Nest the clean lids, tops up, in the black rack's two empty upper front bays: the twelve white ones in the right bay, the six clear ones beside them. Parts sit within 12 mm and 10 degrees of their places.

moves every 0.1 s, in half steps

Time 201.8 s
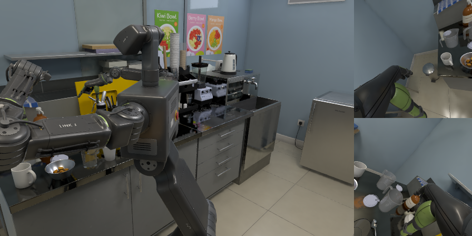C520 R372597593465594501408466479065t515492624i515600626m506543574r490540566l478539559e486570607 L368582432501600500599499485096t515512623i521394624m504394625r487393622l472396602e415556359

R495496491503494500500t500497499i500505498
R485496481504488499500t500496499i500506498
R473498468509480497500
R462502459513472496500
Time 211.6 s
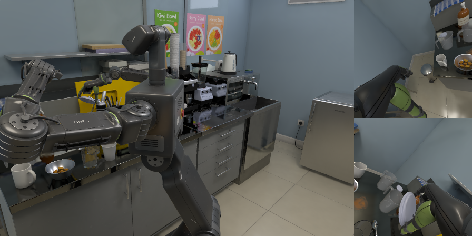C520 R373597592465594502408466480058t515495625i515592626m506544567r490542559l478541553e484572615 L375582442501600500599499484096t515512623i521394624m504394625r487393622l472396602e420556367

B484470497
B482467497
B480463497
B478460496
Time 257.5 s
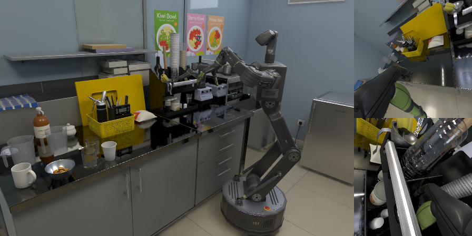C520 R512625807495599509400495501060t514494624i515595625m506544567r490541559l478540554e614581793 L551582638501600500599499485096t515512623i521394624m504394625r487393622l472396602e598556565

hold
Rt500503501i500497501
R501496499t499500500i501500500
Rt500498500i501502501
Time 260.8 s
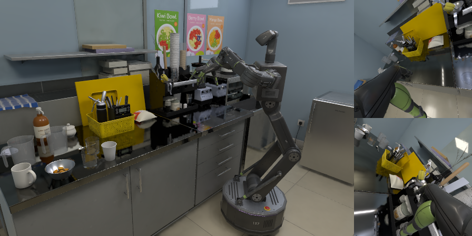C520 R543599759473596506405474485066t515491624i516602625m506543574r490540566l479539559e637577808 L551582638501600500599499485096t515512623i521394624m504394625r487393622l472396602e598556565

R517506387503486486500
R519504389503486486500
R517504390503486486500
R517504390503486486500
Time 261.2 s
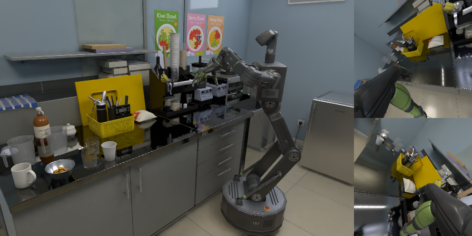C520 R547600735482598506405485475066t515491624i516602625m506543574r490540566l479539559e621578799 L551582638501600500599499485096t515512623i521394624m504394625r487393622l472396602e598556565

R517504390503486486500e425490441
R516512392503486486500e430492437
R516522394503484486500e434498433
R515542406502486487500
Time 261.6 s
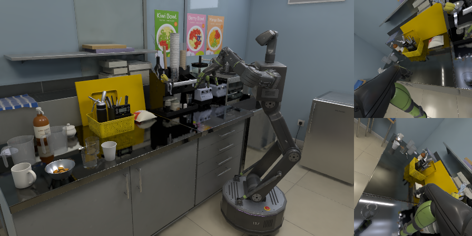C520 R551603711492599508407496464066t515491624i516602625m506543574r490540566l479539559e605576786 L551582638501600500599499485096t515512623i521394624m504394625r487393622l472396602e598556565

R514564421502490490500
R509586445500494494500
R507600469
R505606487
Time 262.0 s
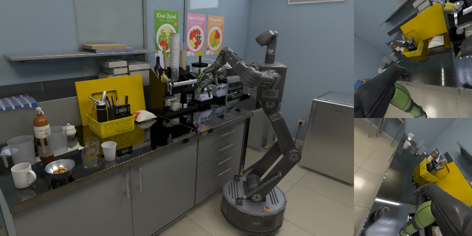C520 R552621698497600509409501459066t515491624i516602625m506543574r490540566l479539559e600586777 L551582638501600500599499485096t515512623i521394624m504394625r487393622l472396602e598556565

R504608499
R503608503e520552498
R501608501e518548496
R501606501e520550492
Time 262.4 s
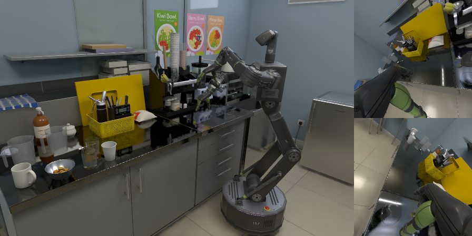C520 R553645697497600508409501459066t515491624i516602625m506543574r490540566l479539559e604597776 L551582638500600500599500485096t515512623i521394624m504394625r487393622l472396602e598555565

R503604503e520550489
R503584503
R501556501
R501528501
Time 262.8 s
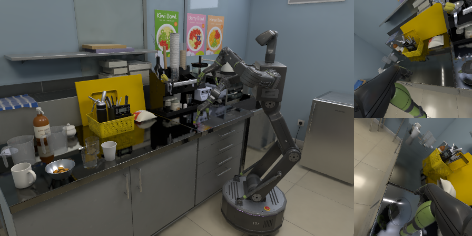C520 R553664697497600508409500459066t515491624i516602625m506543574r490540566l479539559e608606774 L551582638501600500599499485096t515512623i521394624m504394625r487393622l472396602e598556565

hold
hold
hold
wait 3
R501496504
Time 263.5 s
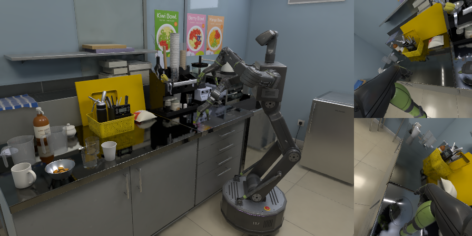C520 R553665697497600508409500459066t515491624i516602625m506543574r490540566l479539559e608607774 L551582638501600500599499485096t515512623i521394624m504394625r487393622l472396602e598556565

hold
hold
R503512500t500498499i500502499
R503528500503500500500t500496499i500504499
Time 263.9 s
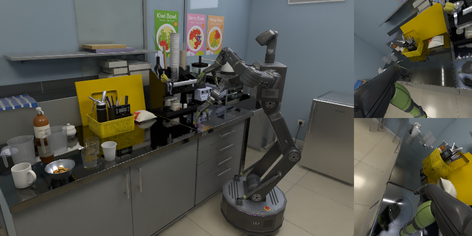C520 R553666698497600508409500459066t515491624i516602625m506543574r490540566l479539559e608607774 L551582638501600500599499485096t515512623i521394624m504394625r487393622l472396602e598556565

R503540500
R501544501
R501538501
R503528500
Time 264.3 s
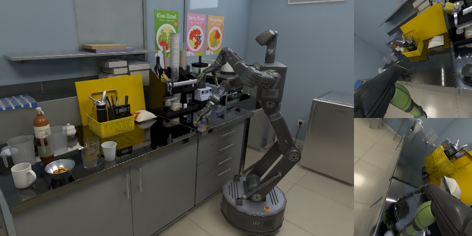C520 R553675698497600509409501459072t515487623i516606624m506543574r490540566l479539559e610611772 L551582638501600500599499485096t515512623i521394624m504394625r487393622l472396602e598556565

R503514500
hold
hold
R503502503
Rt501506502i500490502
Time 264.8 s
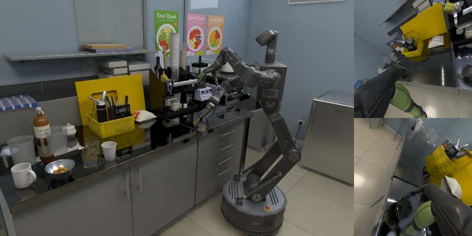C520 R552676697496600509409500459072t515487623i515605624m506543574r490540566l479539559e610612772 L551582638501600500599499485096t515512623i521394624m504394625r487393622l472396602e598556565

R503498503t501512502i500484502
R503496503500500500500
R506498503t500513500i500493500
Rt499502501i500497501
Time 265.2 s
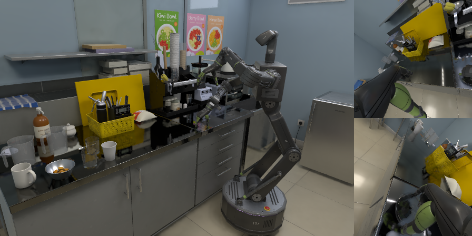C520 R553676697496600509409500459060t515496624i515597624m506543574r490540566l479539559e610612772 L551582638501600500599499485096t515512623i521394624m504394625r487393622l472396602e598556565

Rt500504502i501493502m500500497r500501498l500500498
Rr500500497
R501498501t501507501i501491501m500500497r500500497l500500497
R503488503m500500497r500500497
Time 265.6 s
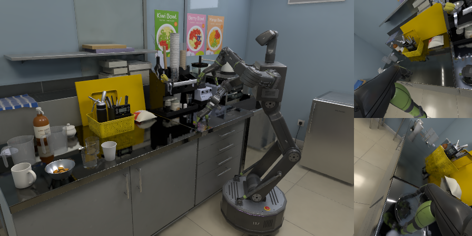C520 R553675697496600509409500459060t515494625i515595625m506543571r490540563l479539557e610612772 L551582638501600500599499485096t515512623i521394624m504394625r487393622l472396602e598556565

R503472503i500492501m500500497r500500497l501501498e491482508
R500444508e488468517
R500422517m500500497r500501498l500501498e491460525
R496410534498502504500e500456538
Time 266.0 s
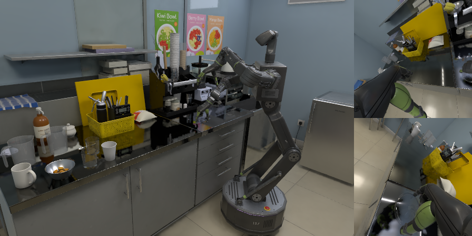C520 R552663700496600509409500459060t515494624i515595625m506544567r490541560l479541554e609606775 L551582638501600500599499485096t515512623i521394624m504394625r487393622l472396602e598556565

R496408551498506507500e511456547
R494416569497510508500e521458552
R492426576497510508500e532458558
R491432583498510510500e538460558
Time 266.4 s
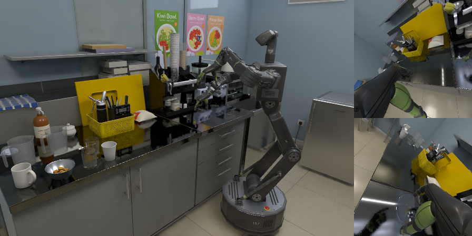C520 R550646715490599507406493466060t515494624i515595625m506544566r490541560l478541554e613597787 L551582638501600500599499485096t515512623i521394624m504394625r487393622l472396602e598556565

R490434586498510510500e544462555
R490436586495510510500e548460554
R491434583497510511500
R491434583498510510500
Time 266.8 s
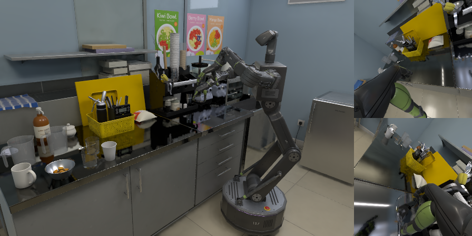C520 R547632733482598506405485473060t515494624i515595625m506544566r490541560l478541554e623589798 L551582638501600500599499485096t515512623i521394624m504394625r487393622l472396602e598556565

R491436583498510510500
R490436586498512510500
R490434586497512511500
R489434585497510511500
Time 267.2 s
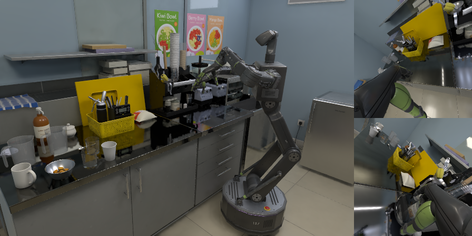C520 R544618752475597506405477481060t515494624i515595625m506544566r490541560l478541554e635582806 L551582638501600500599499485096t515512623i521394624m504394625r487393622l472396602e598556565

R491436583498510510500
R491436583497510508500
R486436584497510511500
R479442586498512510500
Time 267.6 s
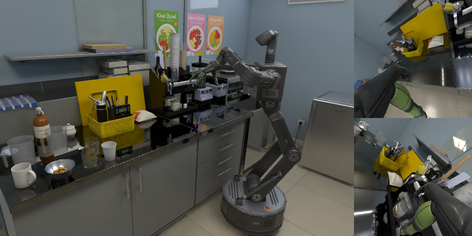C520 R541605770469595506405469489060t515494624i515595625m506544566r490541560l478541554e644577810 L551582638501600500599499485096t515512623i521394624m504394625r487393622l472396602e598556565

R471448585498512507500e508480503
R457458585500510497500
R444466583502508484500
R433476577502506479500
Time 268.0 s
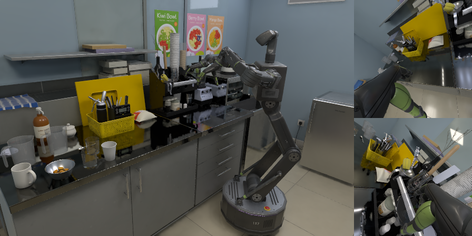C520 R530597789475597508403475496060t515494624i515595625m506544566r490541560l478541554e639573809 L551582638500600500599500485096t515512623i521394624m504394625r487393622l472396602e598556565

R427482571502506479500
R430488569503506480500
R436490563503506483500
R452492548502504487500
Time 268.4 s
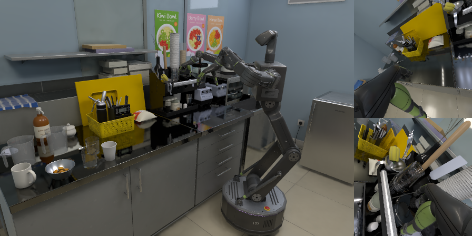C520 R515595804490599510401490499060t515494624i515595625m506544566r490541560l478541554e620569799 L551582638501600500599499485096t515512623i521394624m504394625r487393622l472396602e598556565

R468492533503504492500
R484494518
hold
hold
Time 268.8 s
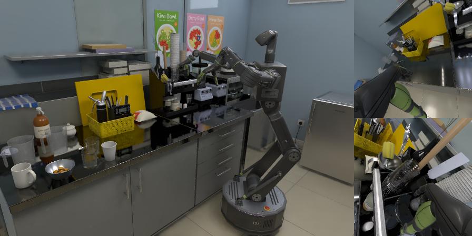C520 R512594807492599511400492500060t515494624i515595625m506544566r490541560l478541554e613566793 L551582638501600500599499485096t515512623i521394624m504394625r487393622l472396602e598555565

hold
hold
hold
R503498497
R503500494
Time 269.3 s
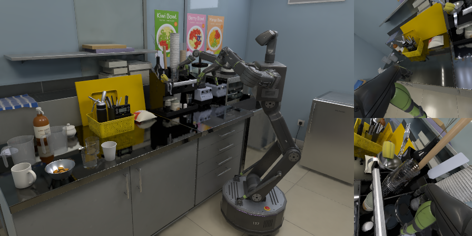C520 R512594807492599511400492501060t515494624i515595625m506544566r490541560l478541554e613566794 L551582638501600500599499485096t515512623i521394624m504394625r487393622l472396602e598556565

hold
hold
R506498500
R508500500503500500500
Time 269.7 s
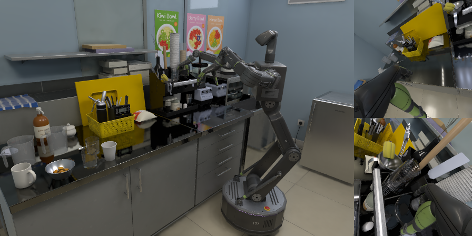C520 R512594807492599511400492501060t515494624i515595625m506544566r490541560l478541554e613567794 L551582638501600500599499485096t515512623i521394624m504394625r487393622l472396602e598556565

R507508499
R504520499
R501534499
R500542500
